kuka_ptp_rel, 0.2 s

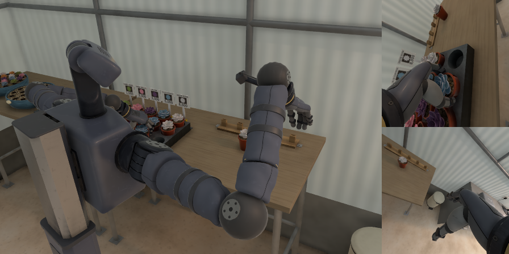R joints 62 100 -18 113 101 -93 20, 364 -450 389, 0 0 -100, 100 0 0, 96, tips 15 -12 123, 21 106 124, 4 106 125, -13 107 122, -28 104 102. L joints 72 87 -91 129 52 -42 14, 444 328 67, 17 22 -96, -79 62 0, 62, tips 15 -8 124, 24 -84 125, 6 -86 125, -10 -43 56, -22 -42 51. Torso joints 649. Base. Camera -381 -840 875, 61 62 -49, 69 -72 -6

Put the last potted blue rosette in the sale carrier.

R: PTP_REL {A1 -0.10, A2 -0.15, A3 0.12, A4 -0.05, A5 -0.11, A6 -0.09, A7 0.03}
L: PTP_REL {A1 0.03, A2 -0.07, A3 -0.02, A4 -0.08, A5 0.04, A6 -0.01, A7 -0.03}
L: GRIP(60.8)
L: SET_thumb({thumb_x 0.0, thumb_y 11.0, thumb_z 0.0})
L: SET_index({index_x 0.1, index_y -6.1, index_z 0.0})
L: SET_middle({middle_x 0.0, middle_y -6.1, middle_z 0.1})
